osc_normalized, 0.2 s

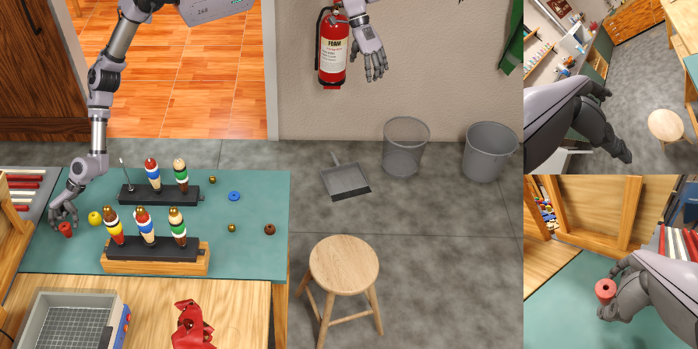R 246 -719 44, 48 -15 -86, -39 -92 -6, 32, tips 15 14 124, 23 79 126, 5 43 74, -11 40 66, -27 38 59. L 418 341 434, 0 0 -100, -100 0 0, 96, tips 15 12 123, 26 -105 124, 5 -106 125, -16 -106 122, -40 -102 103. Base. Camera 1574 -539 1482, -62 27 -73, 44 90 -5

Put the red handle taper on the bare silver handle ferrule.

[0.000, 0.000, 0.000, 0.000, 0.000, 0.000, 0.35, 0.000, 0.012, 0.000, -0.001, -0.013, 0.000, 0.000, 0.000, 0.000, 0.000, 0.000, 0.000, 0.000, 0.000, 0.000, 0.000, 0.000, 0.000, 0.000, 0.000, 0.000, -1.00, 0.000, 0.000, 0.000, 0.000, 0.000, 0.000, 0.000, 0.000, 0.000, 0.000, 0.000, 0.000, 0.000, 0.000, 0.000, 0.000, 0.000, 0.000]
